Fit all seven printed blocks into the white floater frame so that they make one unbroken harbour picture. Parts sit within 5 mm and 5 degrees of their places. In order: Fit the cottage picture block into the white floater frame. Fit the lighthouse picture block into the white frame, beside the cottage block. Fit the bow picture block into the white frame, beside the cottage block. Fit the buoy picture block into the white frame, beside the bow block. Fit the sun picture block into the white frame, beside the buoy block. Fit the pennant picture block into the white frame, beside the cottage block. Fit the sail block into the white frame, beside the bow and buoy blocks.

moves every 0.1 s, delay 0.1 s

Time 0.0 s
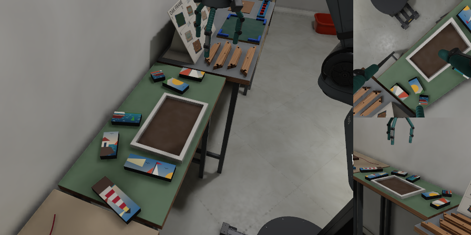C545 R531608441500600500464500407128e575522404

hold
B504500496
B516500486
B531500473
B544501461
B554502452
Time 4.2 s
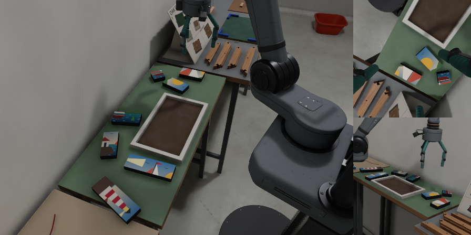C545 R519634486500600500440500420128e551548437

R475508473500508500500
R467510464500511500500
R461512458500512500500
R459513456500513500500
R459513456500513500500
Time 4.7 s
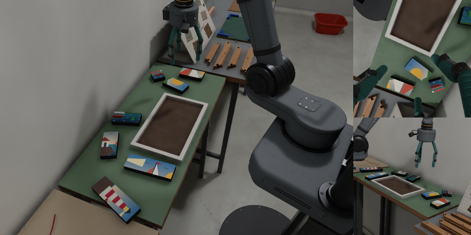C545 R503639468500600500427500432093e541547427

R459513456500513500500
R460513455500513500500
R459513455500513501500
R459513456500513501500
R460513456500513500500
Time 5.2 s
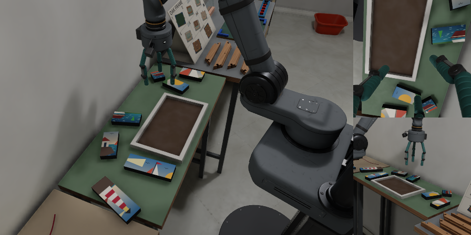C545 R481646444500600500412500452093e526550414

R460513457500513500500
R459513456500513501500
R459513455500513501500
R460513456500513501500
R460515457500513501500
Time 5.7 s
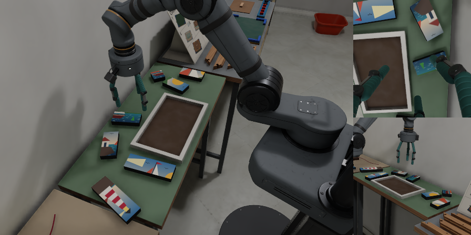C545 R460653420501600500403501475093e509558402

R463517461500512501500
R472520470500509501500
R481522481500506501500
R490525491
R495526496500501502500
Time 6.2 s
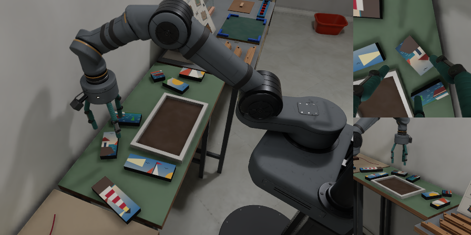C545 R445664403501600500400501492093e498569393

R498524498
R499518500
R500511501
hold
hold
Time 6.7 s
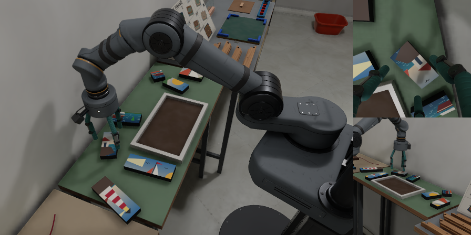C545 R444674402500600500400500493093e496572393

hold
R501505499
R501510499
R500512499
R500512499499500500500
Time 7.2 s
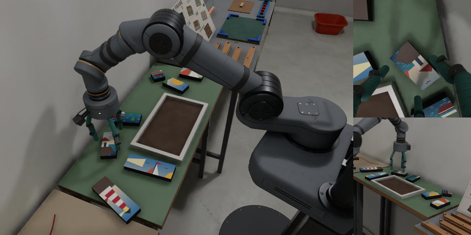C545 R444676402500600500400500493093e495574393

R500511499
R500510500500500500481
R500506500
R500503500
R500501500
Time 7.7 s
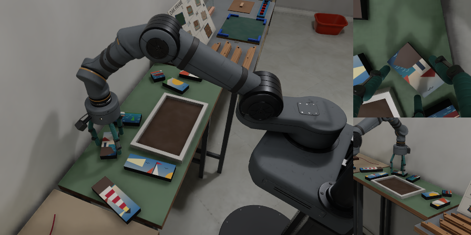C545 R444681402500600500400500493082e494576394

hold
hold
R500491500500500500495
R501481500500499500500
R509470502500495500500
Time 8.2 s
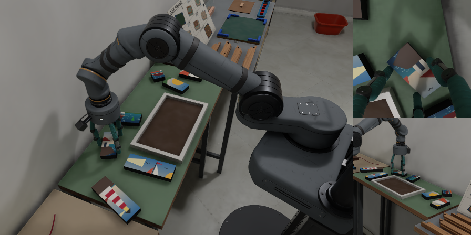C545 R444679402499600500400499493077e495574393

R521466505500488499500
R539475510500478499500
R554489512500469499500
R561498513499465499500
R561500513499465499500
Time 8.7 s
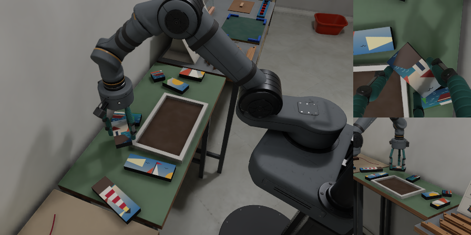C545 R463667406499600500410499456077e511556397

R562500514500464499500
R560500514500465498500
R555502512500468498500
R546505510500473499500
R530510507500483499500
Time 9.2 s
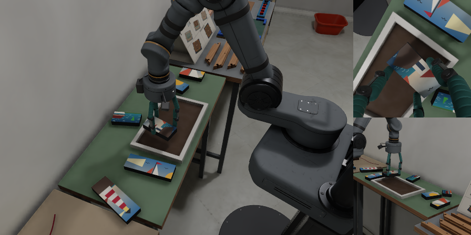C545 R494668414499600500453500412077e529546404

R514513504500492499500
R503509501
hold
hold
hold
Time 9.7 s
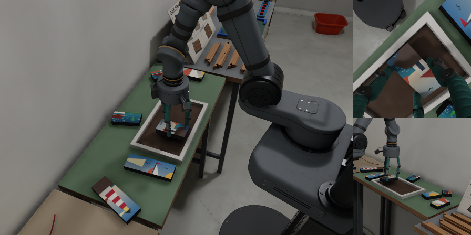C545 R499672415500600500464500407077e528547406

R501502501500500499500
R501505501
R501508501
R501509500
R500510500
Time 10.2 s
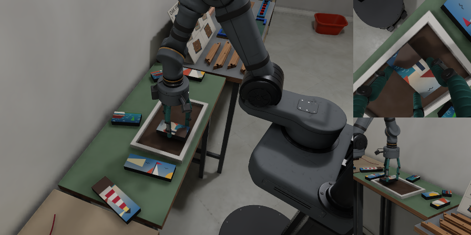C545 R500675416500600500463500407077e525549407

R500511500
R500509500
R500506500
hold
R500501500500500500510
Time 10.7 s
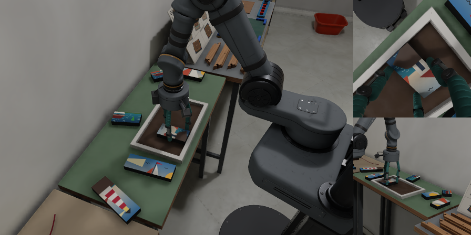C545 R500679416500600500464500407077e521551408

R500501500500500500508
hold
hold
hold
hold
R500490500
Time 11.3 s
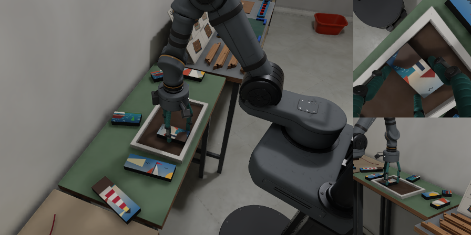C545 R500679416500600500464500407086e521551408

R499480497500501500508
R492475483500503500500
R484477467500504500500
R475486453500506500500
R471496445500508500500
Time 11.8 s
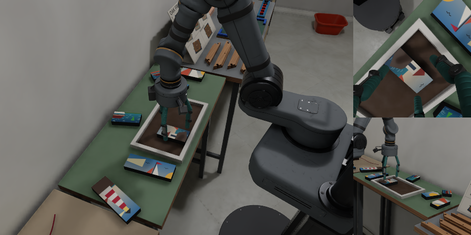C545 R495669406500600500459500409093e526546397

R470500443500508500500
R470500442500508500500
R470500441499508500500
R470501442499508500500
R470501442499508501500
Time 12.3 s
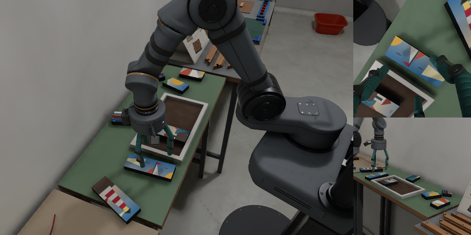C545 R479669375501600500445501416093e515551375

R471500443500507501500
R473501447500507501500
R477504455499506501500
R484510471499504501500
R492513487
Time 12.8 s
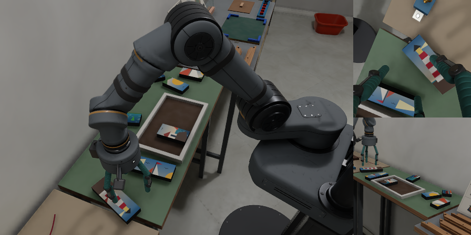C545 R466670347501600500435501424093e507559358

R497509497
R499503500
hold
hold
R500505500
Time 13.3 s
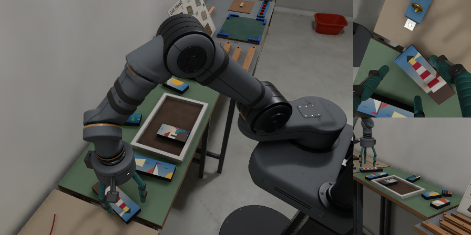C545 R465673345500600500435500424094e506560358

R500511500
R500513500500500501500
R500513500
R501512500
R500510500500500500481
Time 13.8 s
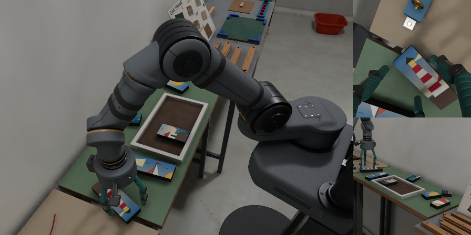C545 R465679345500600500435500424093e504563357

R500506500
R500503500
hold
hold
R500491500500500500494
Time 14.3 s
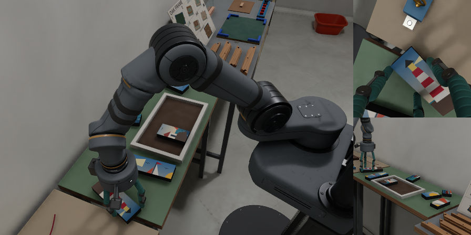C545 R465681345499600500435500424078e503564357

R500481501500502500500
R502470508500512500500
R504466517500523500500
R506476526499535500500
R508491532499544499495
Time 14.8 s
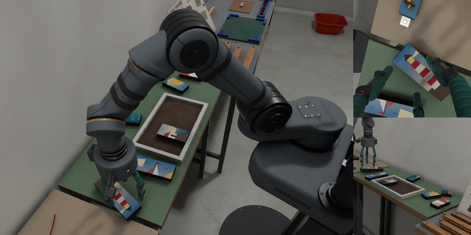C545 R466669350499600500419499442079e510556362

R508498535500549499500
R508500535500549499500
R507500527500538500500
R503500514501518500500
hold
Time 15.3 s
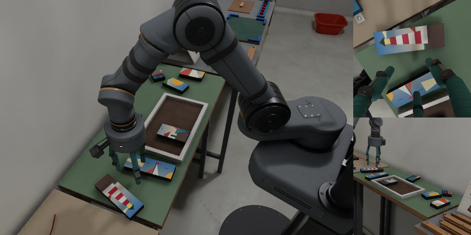C545 R469668367499600499401499517074e512553370

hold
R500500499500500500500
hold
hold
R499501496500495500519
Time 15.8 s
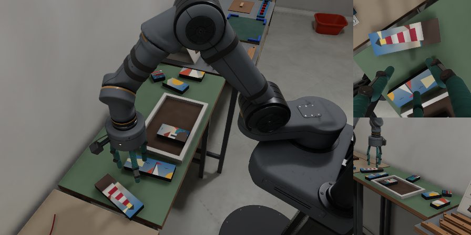C545 R469668367499600499401499517074e512553370

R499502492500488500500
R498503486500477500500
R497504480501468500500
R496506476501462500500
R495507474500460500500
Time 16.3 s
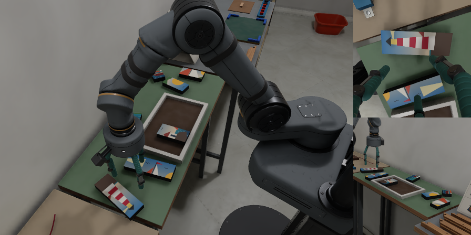C545 R468669359499600500402499478093e510555365

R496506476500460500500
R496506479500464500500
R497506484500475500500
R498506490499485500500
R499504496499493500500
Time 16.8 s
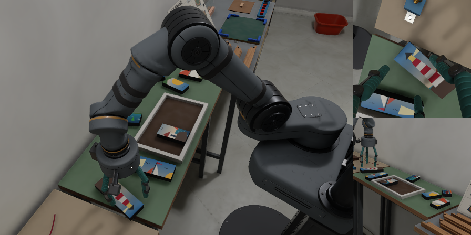C545 R467673348500600501433500426093e508558360

hold
R500500500
hold
R500501500
R500505500
R501510500
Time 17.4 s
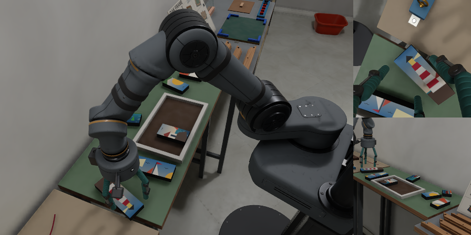C545 R466674348500600500435500424093e507559360

R501513500
R500513500
R500512500
R500510500500500501481
R500507500
